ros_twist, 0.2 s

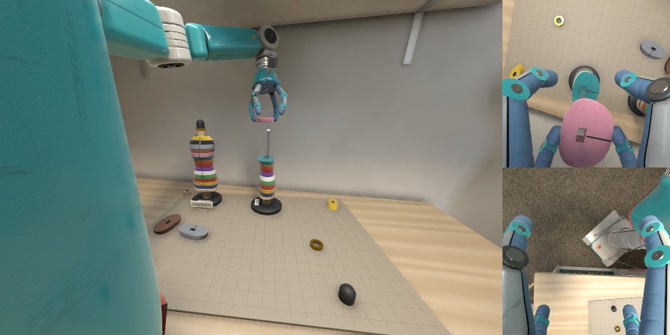R 312 -221 510, -28 -20 -94, -9 98 -19, 126, tips 0 -73 123, 72 0 123, 0 72 123, -72 0 123. L 472 491 326, -14 -28 -95, -93 -28 22, 78, tips 0 46 123, 46 0 123, 0 -46 123, -47 0 123. Base. Head 56 18. Camera 129 77 334, 54 78 -31, 82 -57 0

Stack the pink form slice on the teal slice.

right_twist: {linear: {x: 0.000, y: 0.000, z: 0.000}, angular: {x: 0.00, y: 0.00, z: 0.00}}
right_gripper: {position: 0.126}
right_thumb: {thumb_x: 0.000, thumb_y: 0.000, thumb_z: 0.000}
right_index: {index_x: 0.000, index_y: 0.000, index_z: 0.000}
right_middle: {middle_x: 0.000, middle_y: 0.000, middle_z: 0.000}
right_ring: {ring_x: 0.000, ring_y: 0.000, ring_z: 0.000}
left_twist: {linear: {x: -0.041, y: -0.080, z: -0.011}, angular: {x: 0.05, y: -0.03, z: -0.09}}
left_gripper: {position: 0.063}
left_thumb: {thumb_x: 0.000, thumb_y: 0.000, thumb_z: 0.000}
left_index: {index_x: 0.000, index_y: 0.000, index_z: 0.000}
left_middle: {middle_x: 0.000, middle_y: 0.000, middle_z: 0.000}
left_ring: {ring_x: 0.000, ring_y: 0.000, ring_z: 0.000}
cmd_vel: {linear: {x: 0.000, y: 0.000}, angular: {z: 0.00}}
head: {pan: 0.00, tilt: 0.00}
